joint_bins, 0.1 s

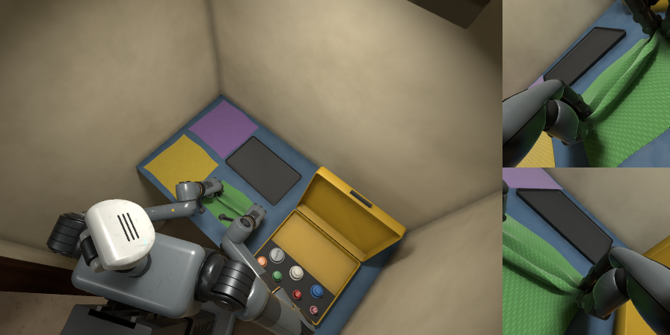R joints -17 48 -47 131 -20 -76 83, 357 -198 44, 0 1 -100, 93 -36 0, 0, tips 18 30 122, 23 46 123, 6 43 122, -14 43 56. L joints 10 30 -60 113 2 -60 36, 420 -10 21, 0 1 -100, -82 57 1, 0, tips 16 -41 122, 24 -57 124, 6 -57 123, -14 -43 57. Torso joints 731. Camera 33 -280 1261, 41 11 -91, 26 -96 0

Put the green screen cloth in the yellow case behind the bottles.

128 128 128 128 128 128 128 0 128 128 128 128 128 128 128 128 128 128 128 128 129 128 128 129 129 127 128 0 128 128 128 128 128 128 128 128 128 128 128 128 128
